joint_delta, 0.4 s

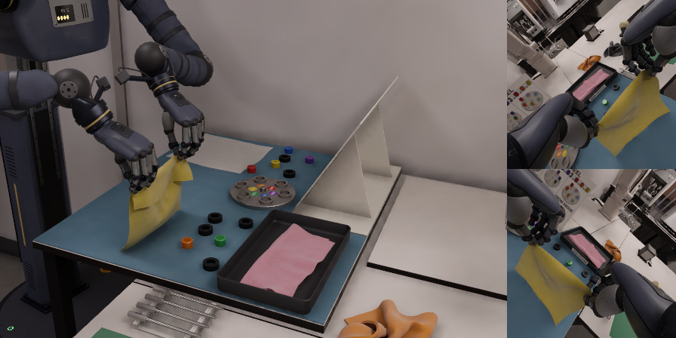R joints 44 57 -59 110 53 -54 27, 525 -212 172, -3 6 -100, 91 42 0, 1, tips 17 40 123, 21 65 125, 4 47 126, -12 51 122, -28 53 109. L joints 41 9 -63 104 10 -92 64, 495 -50 171, 0 -7 -100, -100 6 0, 0, tips 16 -41 122, 20 -56 124, 4 -55 124, -13 -53 122, -28 -54 109. Torso joints 769. Base. Camera 1283 -940 670, -50 76 -41, 83 56 2

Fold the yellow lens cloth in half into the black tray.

R557479527500542431536499t499504498i500500499m500496498r500500500l500500500 L540495553520537444505501t500497499i500503499m500500500r500500500l500500500 B500500500
